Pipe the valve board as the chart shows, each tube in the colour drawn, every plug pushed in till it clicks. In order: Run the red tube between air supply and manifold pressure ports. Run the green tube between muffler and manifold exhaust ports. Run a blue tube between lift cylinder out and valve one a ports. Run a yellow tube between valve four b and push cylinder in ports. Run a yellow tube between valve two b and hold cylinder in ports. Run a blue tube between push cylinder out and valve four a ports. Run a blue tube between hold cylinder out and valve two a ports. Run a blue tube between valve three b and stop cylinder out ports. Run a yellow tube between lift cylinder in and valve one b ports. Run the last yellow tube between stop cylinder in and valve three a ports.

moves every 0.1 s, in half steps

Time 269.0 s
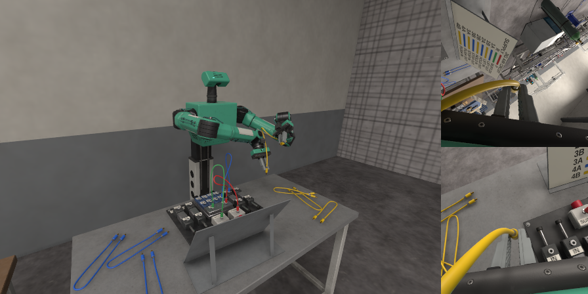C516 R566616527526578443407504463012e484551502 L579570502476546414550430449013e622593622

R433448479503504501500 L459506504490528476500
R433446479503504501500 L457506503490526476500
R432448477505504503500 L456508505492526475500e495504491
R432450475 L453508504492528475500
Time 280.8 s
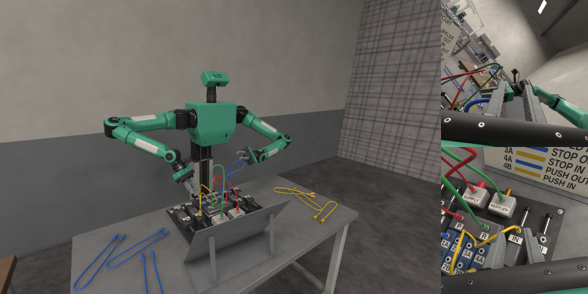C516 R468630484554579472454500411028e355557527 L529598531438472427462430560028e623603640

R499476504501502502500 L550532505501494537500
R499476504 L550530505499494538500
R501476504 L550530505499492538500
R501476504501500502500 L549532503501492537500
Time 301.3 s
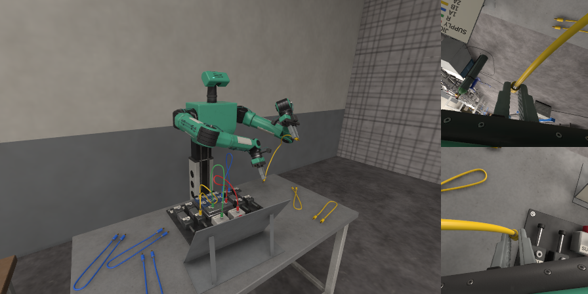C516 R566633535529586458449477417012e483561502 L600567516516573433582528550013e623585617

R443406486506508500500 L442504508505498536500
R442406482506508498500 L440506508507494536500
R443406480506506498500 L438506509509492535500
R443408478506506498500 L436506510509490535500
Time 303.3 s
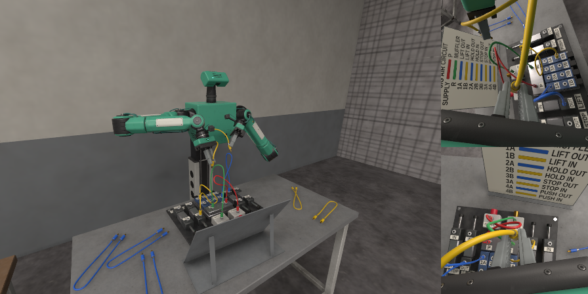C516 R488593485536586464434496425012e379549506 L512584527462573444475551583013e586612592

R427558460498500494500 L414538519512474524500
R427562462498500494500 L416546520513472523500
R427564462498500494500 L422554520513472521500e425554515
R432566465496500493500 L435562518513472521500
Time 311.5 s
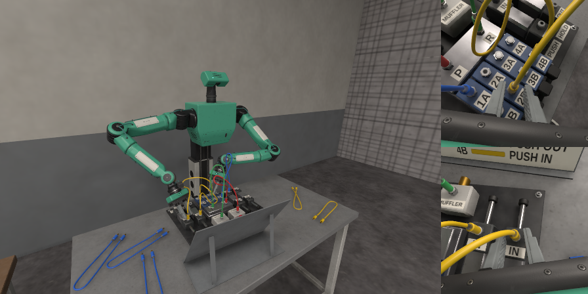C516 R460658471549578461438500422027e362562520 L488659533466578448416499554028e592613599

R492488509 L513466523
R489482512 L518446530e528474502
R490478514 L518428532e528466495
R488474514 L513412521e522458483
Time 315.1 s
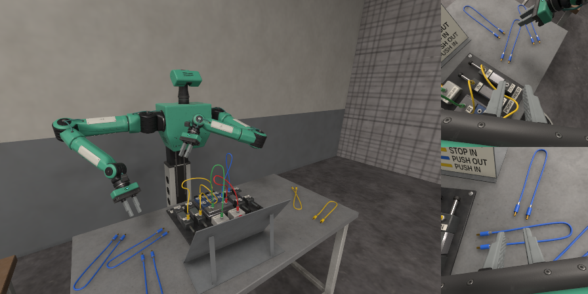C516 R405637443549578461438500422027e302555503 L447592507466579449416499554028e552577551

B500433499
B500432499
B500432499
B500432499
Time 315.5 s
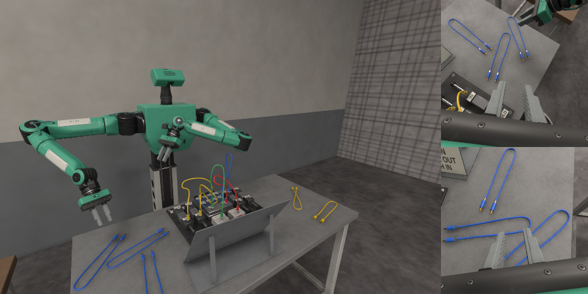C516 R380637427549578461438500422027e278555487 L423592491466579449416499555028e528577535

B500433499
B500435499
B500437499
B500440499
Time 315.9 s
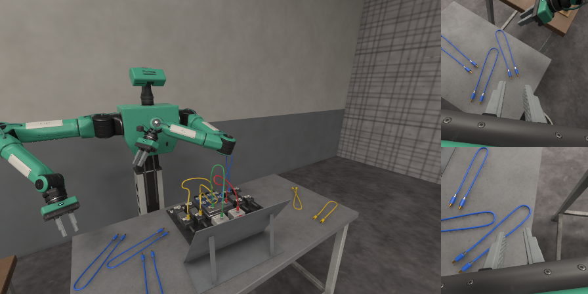C516 R355637411549578461437501422027e254555472 L398592475466579449416499555028e504577519

B500443500
B500447500
B500451499
B500455499
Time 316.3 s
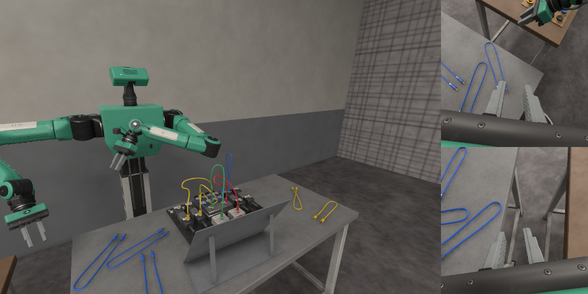C516 R336637398549578461437501422027e234555459 L379592463466579449416499555028e485577506

B500460499
B500466500
R501496504500500500500 B500472500
R504496505 B500478500
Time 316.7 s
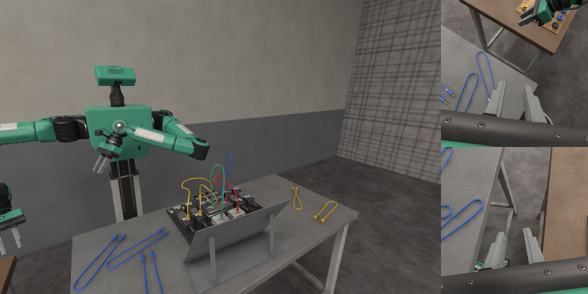C516 R323637390549578461437501422027e221555451 L366593454466579449416499555028e472577498

B500484499
B500491500
hold
hold
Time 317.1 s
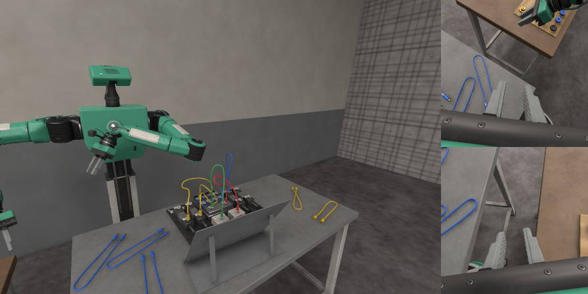C516 R319637388549578461437501422027e217555449 L362592452466579449417499555028e468577495

hold
hold
hold
R517508507503504503500 L498502507499504498500
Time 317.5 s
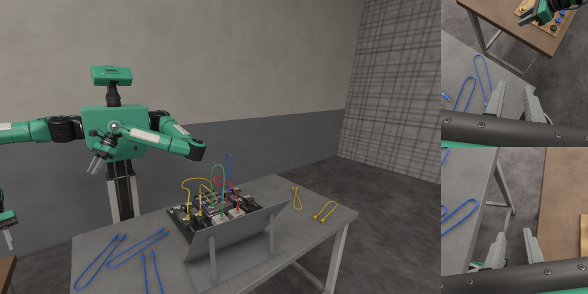C516 R319637388549578461437501422027e217555449 L362592452466579449417499555028e468577495

R539518517506506506500 L502504512501508496500
R561526529511510509500 L503508516501510496500
R573530540516516510500 L505512517500512494500
R577526553520522510500 L517518520503512491500
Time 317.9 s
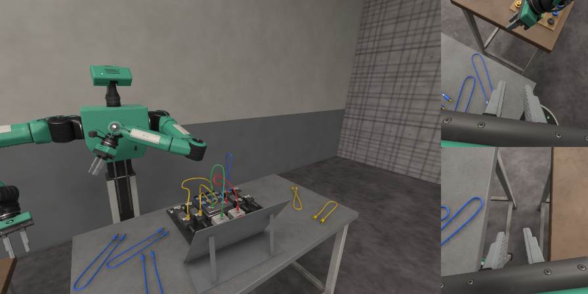C516 R331642393541584464431503428027e226559437 L362594455465580452421502561028e469577496

R579520563524526509500 L530524522507512489500
R576518568523528507500e585530429 L546530521511508488500
R576518568523528507500e594526431 L555532516511504488500
R577518566523528507500 L560532513511502488500
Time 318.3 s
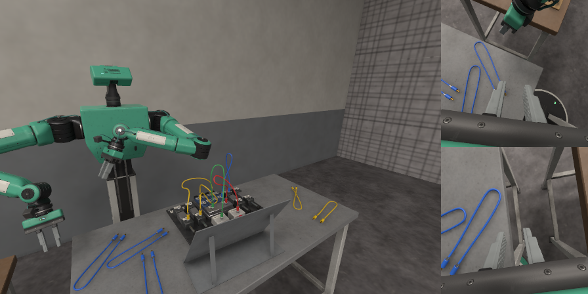C516 R347647406530591473418510444027e244566422 L371601458469586459425504566028e475576502

R575518567523528505500 L562534512513502488500
R575518567525528505500 L560532513513500488500
R575518567524528503500 L559532513513500488500
R575516565524528503500 L560532513512502486500
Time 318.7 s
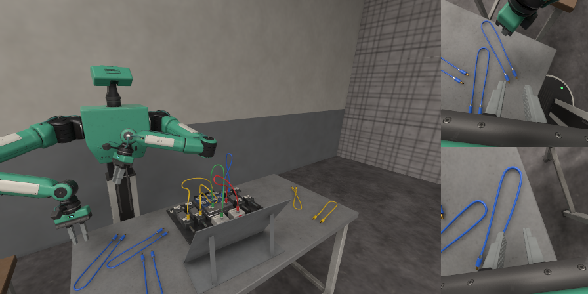C516 R364652420522596484407515465027e265573412 L385608460477592468426505567028e482576509

R572516563525526500500 L563532514510502486500
R569514560527526498500e575530485 L563530514511500488500
R567512559529524497500e566528490 L560530513513500488500
R565510555528522495500e558532497 L560530513515500487500
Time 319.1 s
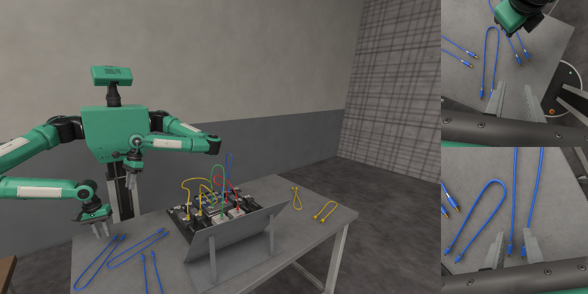C516 R379655433520598500403520488027e281581408 L398615462485596477427505568028e488576516

R563508554529522493500e551532501 L560530513515500487500
R560508552529522493500 L560530513513498488500
R560508550530522495500 L560532511512498486500
R559506547532520494500 L562530510514498485500
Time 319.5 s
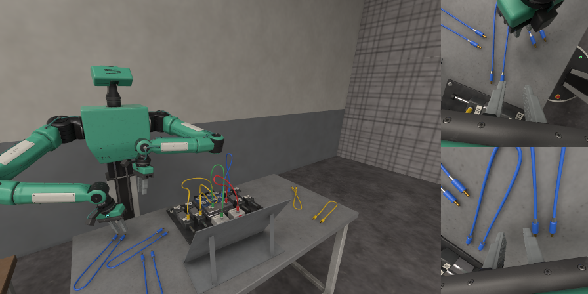C516 R393657444525595517403524509027e291588409 L411622464495599487427505568028e491575522

R556506545532518494500 L562530512517496486500
R553504542532518494500 L562528510517496486500
R550504541532518494500 L560528511516496484500
R550504539532518494500 L560528511516496484500
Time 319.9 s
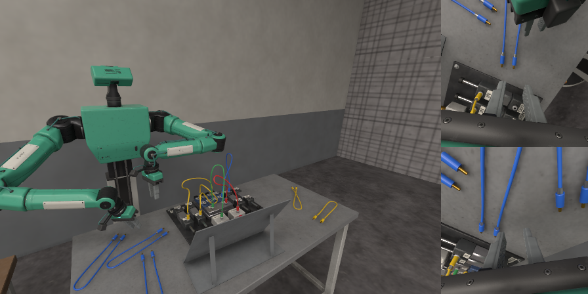C516 R405659452532588536407523528027e298596412 L425629466505600499426504567028e493574525

R547504538532518494500 L562528510516496484500e507492510
R547502536532518494500 L562528512516496484500e507490508
R544500532530520497500 L560528511514496485500
R539502530530522501500 L555526510515496487500
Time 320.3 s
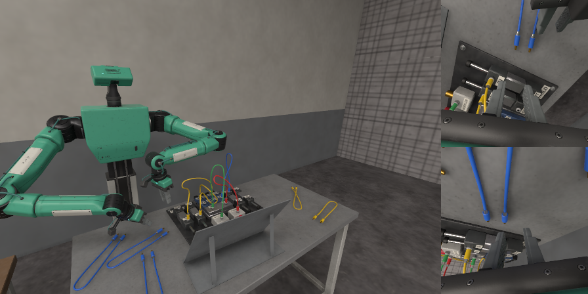C516 R415660460541576550413517546027e302604416 L439636468516598511424505565028e495573528

R537500524530522501500 L553522509513496488500
R531500520528520502500 L545520509512498490500
R526498517524520503500 L536516508510498491500
R519498515518516503500 L527512506508498491500
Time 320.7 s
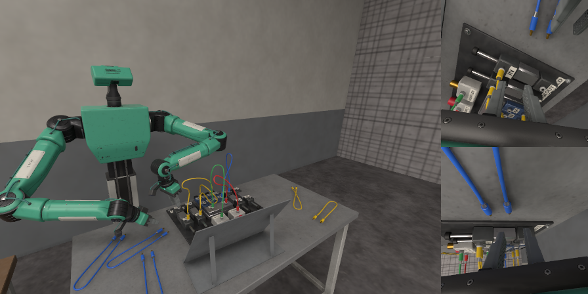C516 R422660464548566558421504561027e305610420 L449640470523595521423504564028e495573529

R514500510511512501500 L518508505506498494500
R506500505506506500500 L509502503
hold
hold
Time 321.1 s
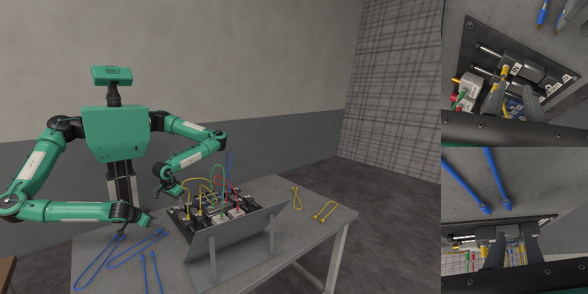C516 R424660465551563559424500565027e306612421 L452642470525594524423504564028e495574529

hold
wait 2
R496498501 L496500499
hold
L496498499
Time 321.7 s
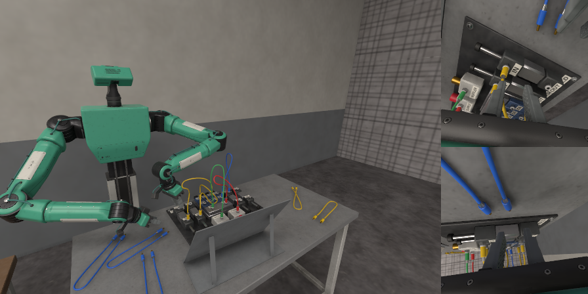C516 R424660465551563559424500565027e305612421 L451642470525594524423504564028e495574528

hold
hold
R501518502
R504538501500498500500
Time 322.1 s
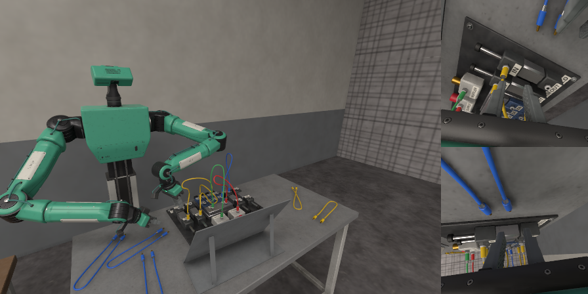C516 R424662465551563559424500565027e305612421 L451642470525594524423505564028e495574528

R506546500
R504542501499498498500
R501538502
R500530500
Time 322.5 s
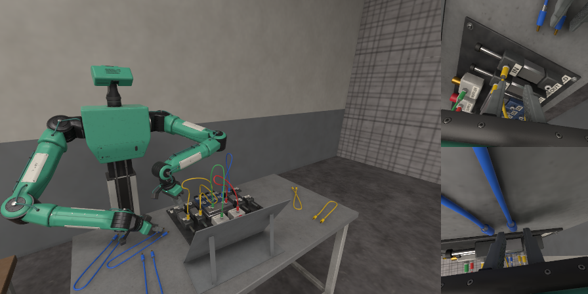C516 R425672465550562560423500564027e307617425 L451642470525594524423504564028e495574528

R498518501
hold
hold
hold
hold
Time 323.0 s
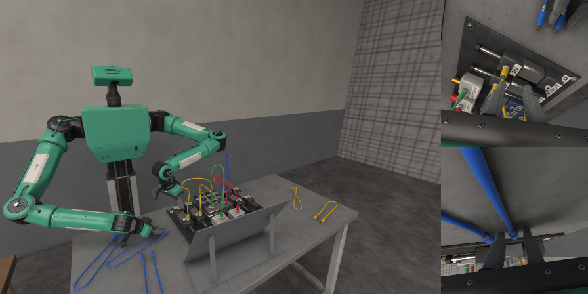C516 R425674465550563560423500564027e308618426 L451642470525594524423504564028e495574528

Le499496496
Le501470489
Le500444481
L498498501e497436476
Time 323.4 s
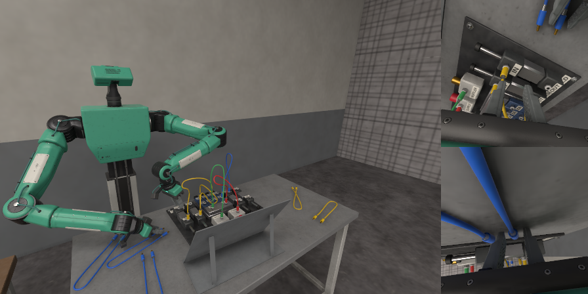C516 R425674465550563560423500564027e308618426 L451642470525594523423505564028e495567526

Le495432476
Re503502501 Le490432476
Le485430473
L499498503e483438474
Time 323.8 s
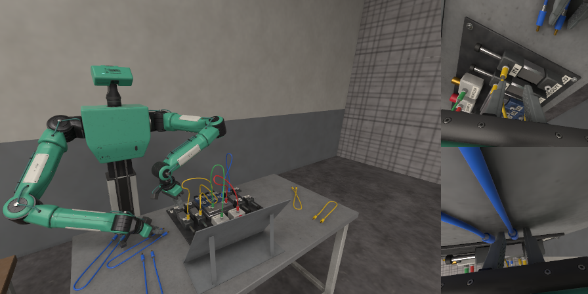C516 R425674465550563560423500564027e308618426 L451642470525594523423505564028e493553521

Le489462485
hold
hold
hold
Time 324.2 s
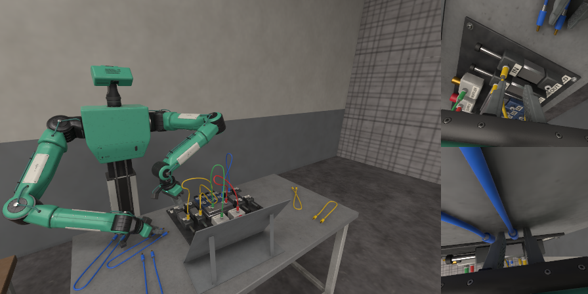C516 R425674465550563560423500564027e308618426 L451642470525594523423505563028e492547519

hold
R499498503500500500472
hold
hold
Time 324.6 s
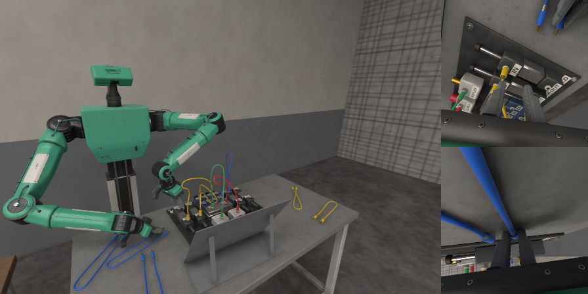C516 R425674465550563560423500564012e308618426 L451642470525594523423505563028e492548519

hold
R496496501
R484484503496500495500
R468468506493502490500 L496502501502502499500
R450452509491504486500 L491512492506504498500
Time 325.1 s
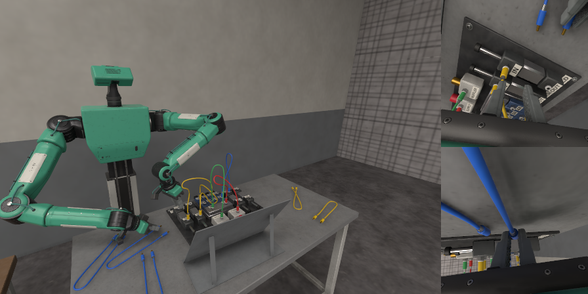C516 R421670466554562557424506565012e303617424 L451642470525594524423504564028e492548519

R436440510490506482500e419470481 L483524480512508498500
R430432509487506479500 L472536465519510494500
R428428510487504477500 L461544456524512488500
R432434511487504479500 L448540449524510482500
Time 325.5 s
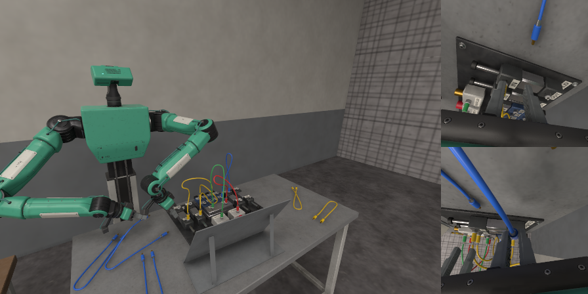C516 R406655467565558548429524566012e283609421 L445651462533587536428498570028e482554505

R440442510490504480500 L437530446523508478500
R455454510493502485500 L429524449522506476500
R469468510495502491500 L427522456519506475500e376544419
R487484506 L433520466518504476500e382542436
